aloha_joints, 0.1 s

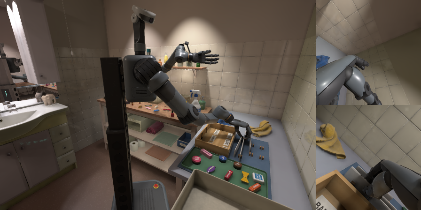R joints 39 9 -49 51 -23 -69 94, 706 -133 55, 25 -23 -94, 79 -52 34, 11, tips 17 33 124, 25 60 125, 6 60 125, -14 61 121. L joints 39 62 -10 137 -146 64 -21, 532 66 568, 59 -79 14, -79 -54 30, 96, tips 17 13 122, 29 -106 123, 6 -107 125, -18 -107 121. Torso joints 763. Base. Camera 32 -875 552, 13 94 -32, 99 -14 -1
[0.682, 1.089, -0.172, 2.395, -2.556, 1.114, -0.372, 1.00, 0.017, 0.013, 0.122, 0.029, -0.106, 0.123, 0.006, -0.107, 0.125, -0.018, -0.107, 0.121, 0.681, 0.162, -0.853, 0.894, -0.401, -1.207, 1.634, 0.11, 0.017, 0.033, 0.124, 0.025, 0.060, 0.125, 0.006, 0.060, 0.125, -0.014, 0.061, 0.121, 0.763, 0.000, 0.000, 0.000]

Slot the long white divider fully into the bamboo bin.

[0.682, 1.089, -0.172, 2.395, -2.556, 1.114, -0.372, 1.00, 0.017, 0.013, 0.122, 0.029, -0.106, 0.124, 0.006, -0.107, 0.125, -0.018, -0.107, 0.121, 0.681, 0.162, -0.853, 0.894, -0.401, -1.207, 1.634, 0.00, 0.017, 0.038, 0.124, 0.024, 0.054, 0.125, 0.006, 0.054, 0.125, -0.013, 0.055, 0.121, 0.763, 0.000, 0.000, 0.000]
